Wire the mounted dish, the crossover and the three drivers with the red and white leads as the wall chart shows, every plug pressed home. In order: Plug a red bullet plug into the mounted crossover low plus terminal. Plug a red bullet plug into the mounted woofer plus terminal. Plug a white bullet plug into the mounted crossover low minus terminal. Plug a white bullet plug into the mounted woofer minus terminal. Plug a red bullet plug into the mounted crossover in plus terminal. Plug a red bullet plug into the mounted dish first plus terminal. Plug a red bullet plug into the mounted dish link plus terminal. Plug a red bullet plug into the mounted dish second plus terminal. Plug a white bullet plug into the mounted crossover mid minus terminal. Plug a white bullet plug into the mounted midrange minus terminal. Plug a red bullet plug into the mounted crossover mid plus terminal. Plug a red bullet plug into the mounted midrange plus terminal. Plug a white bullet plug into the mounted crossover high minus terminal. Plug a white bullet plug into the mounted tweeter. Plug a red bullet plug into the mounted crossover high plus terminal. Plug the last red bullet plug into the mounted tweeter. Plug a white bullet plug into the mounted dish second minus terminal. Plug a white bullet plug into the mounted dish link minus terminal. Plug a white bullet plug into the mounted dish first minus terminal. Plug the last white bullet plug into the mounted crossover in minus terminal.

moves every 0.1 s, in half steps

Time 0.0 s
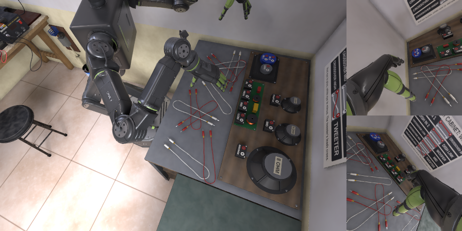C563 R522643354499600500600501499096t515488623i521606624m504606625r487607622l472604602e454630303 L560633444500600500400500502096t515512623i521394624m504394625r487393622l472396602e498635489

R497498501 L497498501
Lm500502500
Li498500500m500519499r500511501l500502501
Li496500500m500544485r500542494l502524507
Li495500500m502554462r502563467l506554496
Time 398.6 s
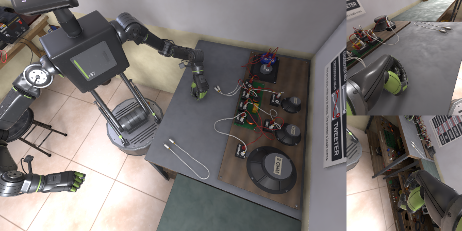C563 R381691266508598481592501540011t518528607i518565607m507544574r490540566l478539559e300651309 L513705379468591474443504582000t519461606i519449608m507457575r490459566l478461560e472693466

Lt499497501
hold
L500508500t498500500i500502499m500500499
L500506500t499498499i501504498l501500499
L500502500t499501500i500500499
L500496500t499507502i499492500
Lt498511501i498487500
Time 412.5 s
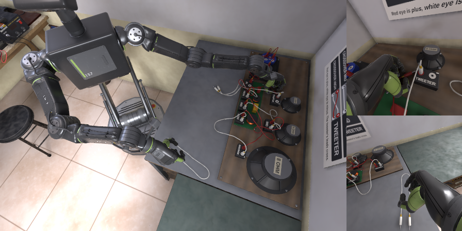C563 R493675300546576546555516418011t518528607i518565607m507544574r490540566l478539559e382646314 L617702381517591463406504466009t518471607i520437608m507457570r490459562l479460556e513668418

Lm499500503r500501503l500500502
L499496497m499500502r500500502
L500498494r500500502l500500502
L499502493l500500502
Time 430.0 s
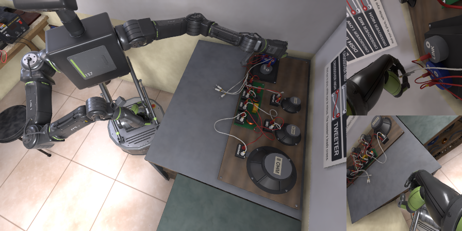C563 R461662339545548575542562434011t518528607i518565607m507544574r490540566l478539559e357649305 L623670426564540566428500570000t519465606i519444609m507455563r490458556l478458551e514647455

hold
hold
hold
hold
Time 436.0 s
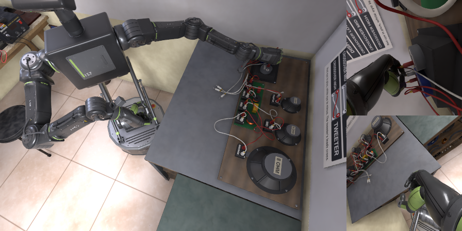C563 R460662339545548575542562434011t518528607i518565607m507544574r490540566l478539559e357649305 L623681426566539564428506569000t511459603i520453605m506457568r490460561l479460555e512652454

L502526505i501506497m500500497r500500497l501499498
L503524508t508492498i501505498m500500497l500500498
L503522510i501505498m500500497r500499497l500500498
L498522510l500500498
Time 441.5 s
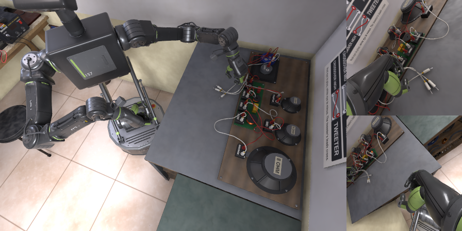C563 R461662339545548575542562434011t518528607i518565607m507544574r490540566l478539559e357649305 L560683390493600504432492573010t517471606i518435608m507457574r490460566l479461559e505664459

L491528518457472526500
L492528514459472527500
L494522510470478520500
L498514506480486511500
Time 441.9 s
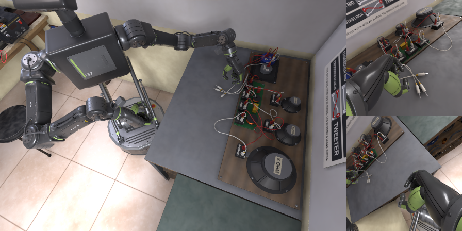C563 R461662339545548575542562434011t518528607i518565607m507544574r490540566l478539559e357649305 L558689392477594473420498560010t517471606i518435608m507457574r490460566l479461559e495677459

L499508504489492506500
hold
hold
hold
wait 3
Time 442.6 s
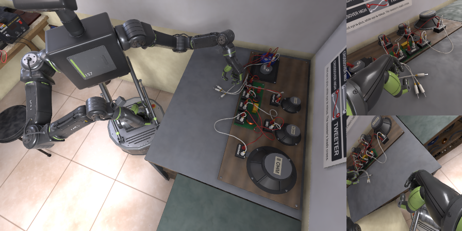C563 R461662339545548575542562434011t518528607i518565607m507544574r490540566l478539559e357649305 L558690392475591468418498557010t517471606i518435608m507457574r490460566l479461559e494679458

hold
hold
L498498499
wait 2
L487514480
L473532461499500502500
L467540452
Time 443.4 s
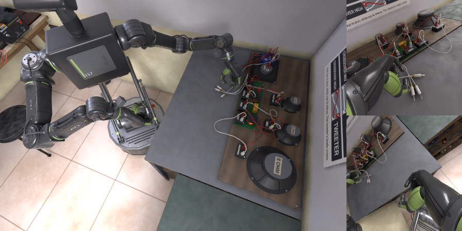C563 R461662339545548575542562434011t518528607i518565607m507544574r490540566l478539559e357649305 L556694388475591468418498557010t517471606i518435608m507457574r490460566l479461559e493681457

L469540455497500501500
L478538469
L487536484
L493528495
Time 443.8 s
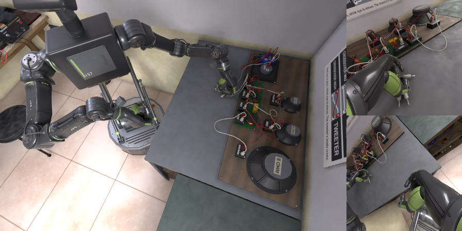C563 R461662339545548575542562434011t518528607i518565607m507544574r490540566l478539559e357649305 L551702381474591467418498557010t517471606i518435608m507457574r490460566l479461559e489685456

L496522500t500495500i500505500
L499514502
L500508500i500505500
L497508501i501504500
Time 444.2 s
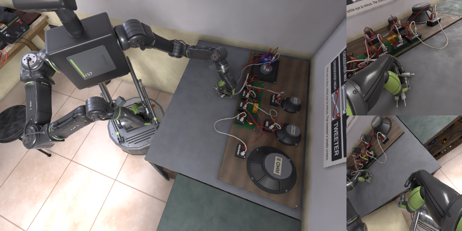C563 R461662339545548575542562434011t518528607i518565607m507544574r490540566l478539559e357649305 L551705380475591466418498557004t518467606i518440607m507457574r490460566l479461559e488686455

Li500504500
Lt499498501i500504501
Lt499500500i500501500
Lt500496498i501504498m500500498r500500498l500500498
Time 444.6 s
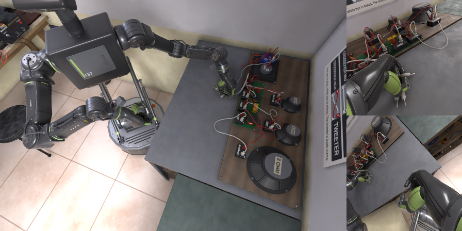C563 R461662339545548575542562434011t518528607i518565607m507544574r490540566l478539559e357649305 L551705380475591466418499557001t518466606i518443608m507457574r490460566l479461559e488686455

L497508501t500492496i501507496m500500497r500500497
Li501508497m500500497r500500497l501500497
Lm500500497r500500497
Lt500492497m500500497r500500497l501499498
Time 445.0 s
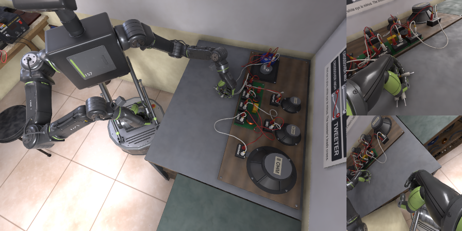C563 R461662339545548575542562434011t518528607i518565607m507544574r490540566l478539559e357649305 L551705380475591466418498557000t518465605i519445606m507457571r490460563l479461556e488686455

L497498501501502496500m500500497r500500497l500500498
L501478503503508488500i501507497m500500497r500500497l500500498
L509446504503514476500
L517408505507520462500t500494497i501506497m500500497r500499497l500499498
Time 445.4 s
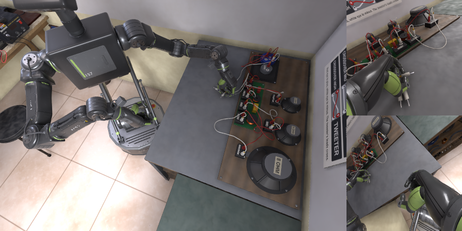C563 R461662339545548575542562434011t518528607i518565607m507544574r490540566l478539559e357649305 L553701381482593469421505562000t518465606i519445607m507457567r490460560l479460554e489685456

L525386508512522453500t500496499i501503499m500500497l500499498
L535380510518520449500m500499498
L544386514523516449500r500499499l500499499
L555396520525514450500i500504498r500498499
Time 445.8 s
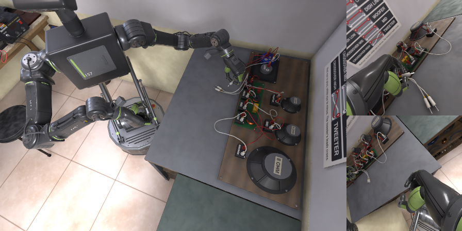C563 R461662339545548575542562434011t518528607i518565607m507544574r490540566l478539559e357649305 L562677384513597482436522574000t518465607i519444608m507456564r490459557l479459552e498674459

L565412526527512450500
L576430531531510450500t500495497i501505498
L583446536534508449500t500494496i501505497m500499499
L589468542535506451500t500493496i501506497r499499499
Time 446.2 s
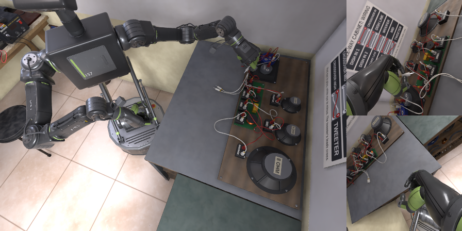C563 R461662339545548575542562434011t518528607i518565607m507544574r490540566l478539559e357649305 L579661391547588501451525584000t518465606i519444608m507455564r490458557l478459552e505664459

L593490546537506452500t500492496i501507496e506476511
L596510550538506453500i501508496l500500499
L596528552540506454500t500491496
L590542549541506456500
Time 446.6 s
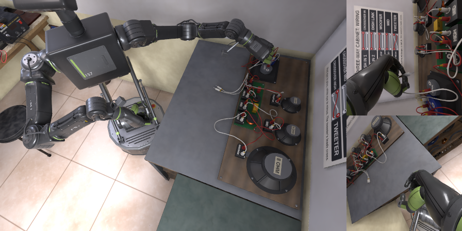C563 R461662339545548575542562434011t518528607i518565607m507544574r490540566l478539559e357649305 L601662402573565520462514591000t518465606i519445608m507455563r490457556l478458551e506660461

L574548541539506462500
L547538528529506471500
L521522513518504483500
L505510504507502492500t500492496m500500499
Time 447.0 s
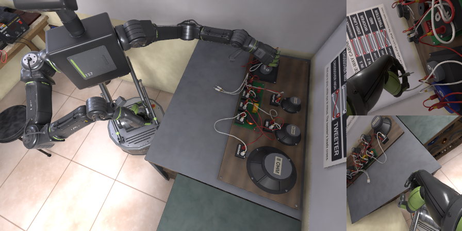C563 R461662339545548575542562434011t518528607i518565607m507544574r490540566l478539559e357649305 L613669409586542530467501594000t518465607i519445608m507455563r490457556l478459551e505660461

L499502502t500495497i501505497
L497500501501500498500t500497498i501504498
L497498501m500500501l501500501
Lt500496498r500501501
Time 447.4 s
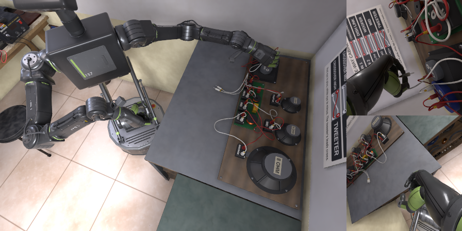C563 R461662339545548575542562434011t518528607i518565607m507544574r490540566l478539559e357649305 L614670409586540530467500595001t518465607i519445608m507455562r490457556l478459551e505661461

hold
hold
L497510501492500503500
L497522503486500507500
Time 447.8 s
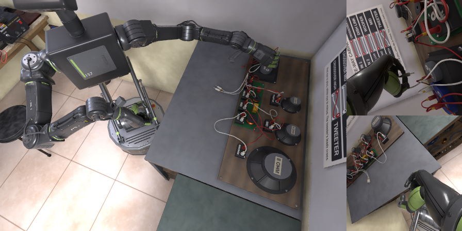C563 R461662339545548575542562434011t518528607i518565607m507544574r490540566l478539559e357649305 L614672409586543528467503594001t518465607i519445608m507455563r490458557l478459552e505661461

L495532502490500504500
L495536502
L497530501
L500520500
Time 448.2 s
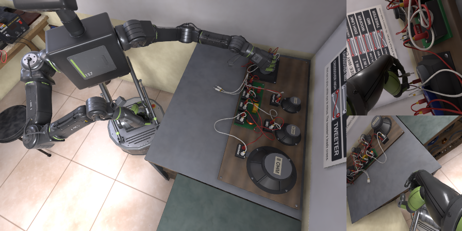C563 R461662339545548575542562434011t518528607i518565607m507544574r490540566l478539559e357649305 L613679410585545527467505594001t518465607i519445608m507455563r490458557l478459552e503664461

L500514500
L500510500
L498508499
L498506499
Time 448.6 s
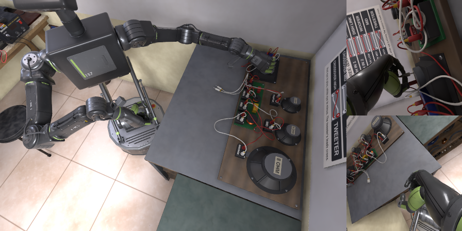C563 R461662339545548575542562434011t518528607i518565607m507544574r490540566l478539559e357649305 L614682409585545527467505594001t518465606i519445608m507455563r490458557l478459552e503665460

L497504501
hold
hold
hold
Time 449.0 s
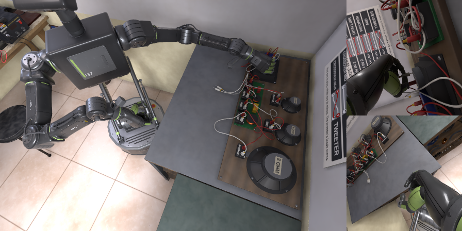C563 R461662339545548575542562434011t518528607i518565607m507544574r490540566l478539559e357649305 L614682409585545527467505594001t518465606i519445608m507455563r490458557l478459552e503666460

L497504501t501493497i501506497m500501501
L497508501t501490495i501508495
L495512502t501488494i502511494
L493514501t502486493i503512492m500499499r500499499
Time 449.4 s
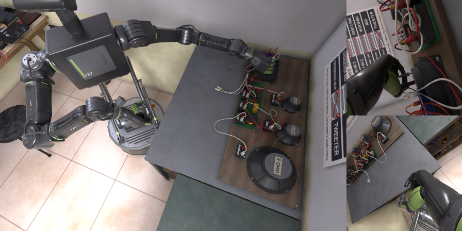C563 R461662339545548575542562434011t518528607i518565607m507544574r490540566l478539559e357649305 L613684410585545527467505594000t517464606i519445608m507456564r490458557l478459552e502666460

L496518500t503485492i503514491
L500518500t503484491i503516490l500500499
L500522500t504483490i504516489
L500524500
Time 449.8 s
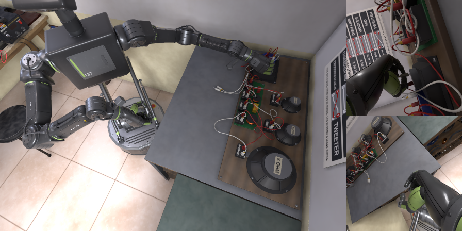C563 R460662339545548575542562434011t518528607i518565607m507544574r490540566l478539559e357649305 L613685409586544527468506594000t515464606i519445608m507455563r490457556l478459551e502667460

L497524501
L496526500
L497526503
L498526506
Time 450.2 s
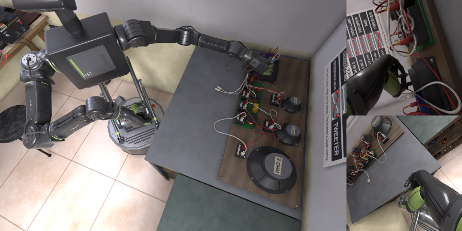C563 R461662339545548575542562434011t518528607i518565607m507544574r490540566l478539559e358649305 L613686409586544526468506594000t514464606i519444608m507455563r490457556l478459551e502668460

L499526504
L499526502
hold
hold
L500506500t504487493i503512492
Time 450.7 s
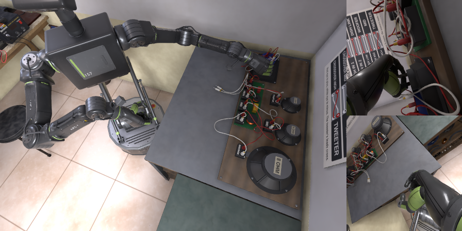C563 R460662339545548575542562434011t518528607i518565607m507544574r490540566l478539559e357649305 L613687410586544526468506594000t514464605i519445608m507455563r490457556l478459551e502668460

L500498500t501496498i501505498
L498496499t500501500i500499500
L496494499t500504501i500497500
L484486496500500500500t500503500i500497500
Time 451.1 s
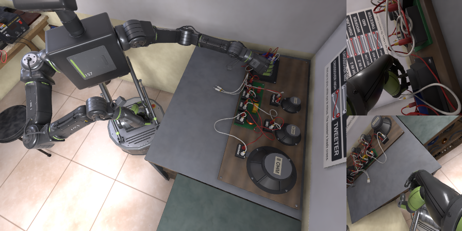C563 R461662339545548575542562434011t518528607i518565607m507544574r490540566l478539559e357649305 L613687410585545527467505594002t514466606i519443608m507455563r490457556l478459551e502667460

L473472491
L470460490t501499500i499497500m500501503r500501502l500501501
R493498497 L470450490497500503500t502499500m500501506r500502504l500501503
R476498484496498500500 L464430483479500515500r500502507l501502506
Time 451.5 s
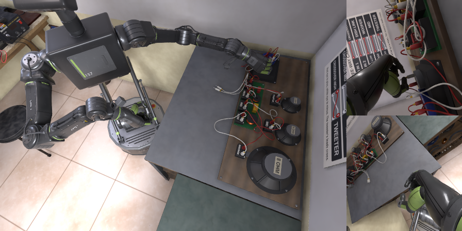C563 R460662339545548575542562434011t518528607i518565607m507544574r490540566l478539559e357649305 L608680408585546526467506594004t515467606i518440608m507456566r490458558l478460552e500668462

R453500466492494499500 L454412470458500528500t502504501i500495500m499500506
R424500443486492498500 L432422455450502534500m499501505
R400500427479490498500 L414446441451506536500i500497500r500500502l500500502
R390500419477488497500 L400472434453508535500m500500502r500500502
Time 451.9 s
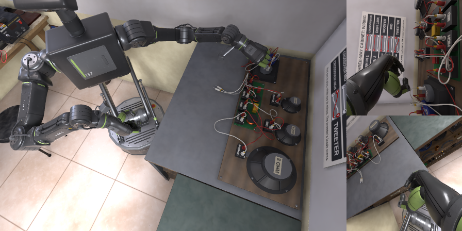C563 R446662327542556572546555430011t518528607i518565607m507544574r490540566l478539559e342649303 L593666398572570505465529589010t517471607i518435608m506457573r490459564l479461557e500668462

R394502421479488498500e400490507 L397490430459510533500l500500502
R396502421478488500500e404488513 L397502430464510531500m500500501r500500501
R392500420478488500500e406490520 L396510428466512530500r500501501
R393502422478488500500e412490525 L396516428472514527500
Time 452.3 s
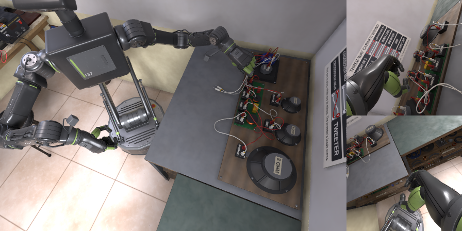C563 R423663310536566566553543427011t518528607i518565607m507544574r490540566l478539559e320647306 L571666382554582479463545581010t517471607i518435608m506457574r490459566l478461559e495676460

R394502421477488497500 L394520427474514528500
R394500421477488497500 L393520429474514526500
R391502422478490500500 L393522429475514524500e471538486
R392502420478490500500 L394522427477516525500e473536482
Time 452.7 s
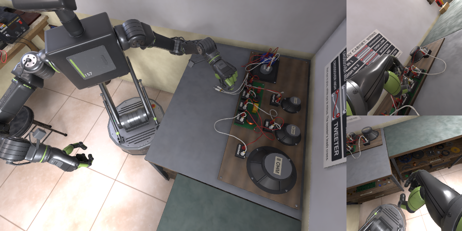C563 R400664292532576557560530426011t518528607i518565607m507544574r490540566l478539559e303645313 L547671365535584458462553576010t517471607i518435608m506457574r490460566l478461559e489684457

R394502421478488500500 L395522429479516526500
R392502420477488499500 L394518427481516525500
R391502422477488497500 L396514428481518525500
R393502422479488498500 L395510429483518526500
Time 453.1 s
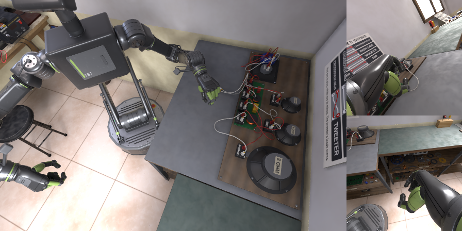C563 R377665275529584547566517427011t518528607i518565607m507544574r490540566l478539559e294644319 L524675349514581443461557572010t517471607i518435608m506457574r490460566l478461559e483692451

R393502422478488500500e482490512 L394512431485518526500
R393504422477488499500e489490506 L395516429487518527500
R398502426477490499500e496490500 L395520429489518528500
R424500443483492500500 L394512431492518529500
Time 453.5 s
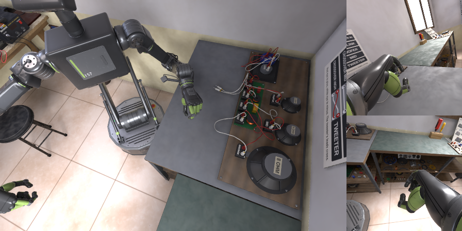C563 R354666258527590535572505431011t518528607i518565607m507544574r490540566l478539559e291642321 L500678333490576436459556572010t517471607i518435608m506457574r490460566l478461559e477699441

R450500463489494500500 L394502431494518530500
R477500482 L396494432497518533500e468524420
L395492434503516536500e464522412
R503498503497500501500 L393488435510512541500e462516403
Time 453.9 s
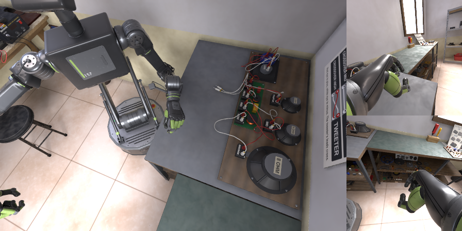C563 R347667252527591532574502433011t518528607i518565607m507544574r490540566l478539559e292642320 L476677318464569437456547577010t517471607i518435608m506457574r490460566l478461559e470704424

R503498503 L393482435517510544500e473504401
L393478435522502546500e500488403
L394480438531494545500e519474404
L392482437537484543500e517466393
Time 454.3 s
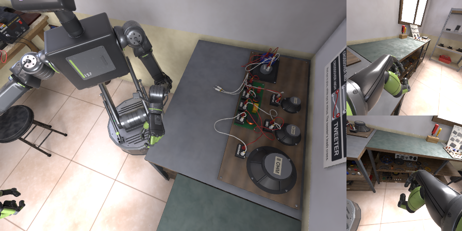C563 R347667252526591531574501433011t518528607i518565607m507544574r490540566l478539559e292642320 L452674303441563449447517583010t517471607i518435608m506457574r490460566l478461559e469703403

L396482436538476539500e505456386
L419488450531478530500e498460409
L502500501500500500500
hold
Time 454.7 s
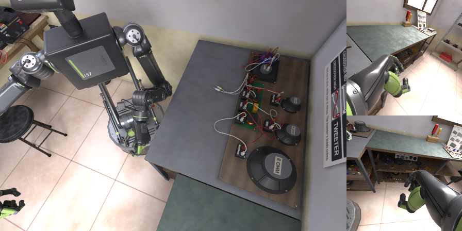C563 R347667252526591531574501433011t518528607i518565607m507544574r490540566l478539559e292642320 L440672297436561453439497579010t517471607i518435608m506457574r490460566l478461559e469699391

hold
hold
hold
hold
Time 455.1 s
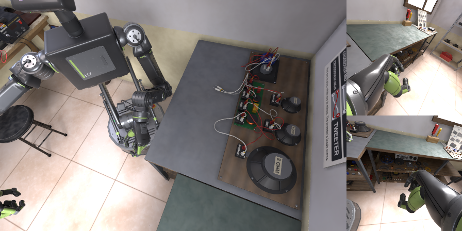C563 R347667252526591531574501433011t518528607i518565607m507544574r490540566l478539559e292642320 L440673297436561454439497579010t517471607i518435608m506457574r490460566l478461559e469699391

L501496503
L494490500497502501500e514492493
L481480494497504503500e526482484
L475468488496504500500e541468473
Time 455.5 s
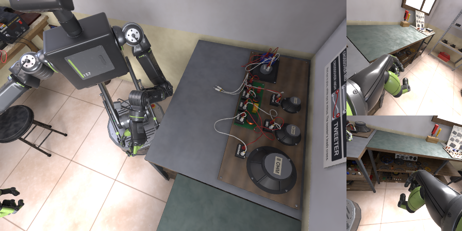C563 R346667253527591531574501433011t518528607i518565607m507544574r490540566l478539559e292642320 L436669296435560454441498580010t517471607i518435608m506457574r490460566l478461559e471697390

L511514504503500503500e484510507
L522526511504498501500
hold
hold
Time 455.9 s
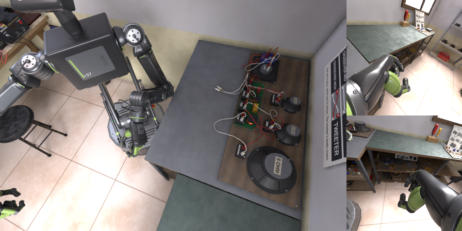C563 R347667252526591531574501433011t518528607i518565607m507544574r490540566l478539559e292642320 L437670296435560454441497580010t517471607i518435608m506457574r490460566l478461559e472697389

L507514509502498501500e481514510
L501494503500500500500e498498495
L497488503
L494480504
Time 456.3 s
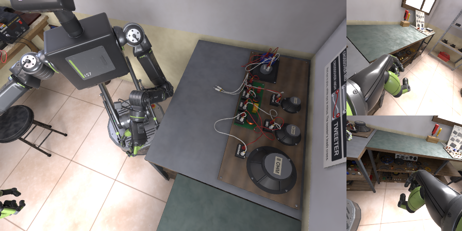C563 R347667252526591531574501433011t518528607i518565607m507544574r490540566l478539559e292642320 L437669296435560454441497580010t517471607i518435608m506457574r490460566l478461559e471697389

L494480504
hold
hold
hold
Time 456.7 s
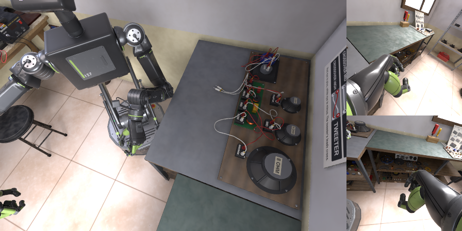C563 R347667252526591531574501433011t518528607i518565607m507544574r490540566l478539559e292642320 L436668296435560454441497580010t517471607i518435608m506457574r490460566l478461559e471696387

hold
B498498503
B492492514
B486485527
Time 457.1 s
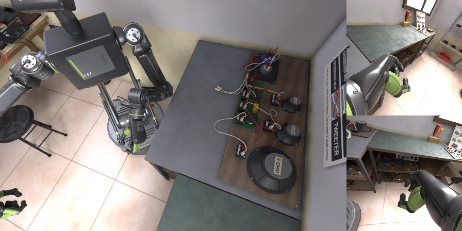C563 R350667252525591532576502435011t518528607i518565607m507544574r490540566l478539559e291642319 L437668298436560452438497579010t517471607i518435608m506457574r490460566l478461559e469696389

B483482532
B487487522
B495495510
B501501507
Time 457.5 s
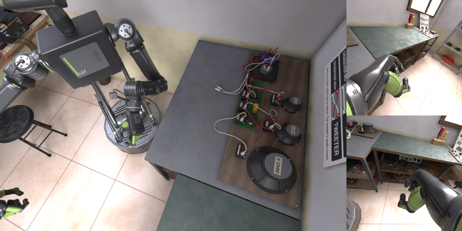C563 R351667253524591533579501439011t518528607i518565607m507544574r490540566l478539559e291642316 L436667304439560449434498575010t517471607i518435608m506457574r490460566l478461559e464696397

B503502513
B503502521
B503502528
B504503535
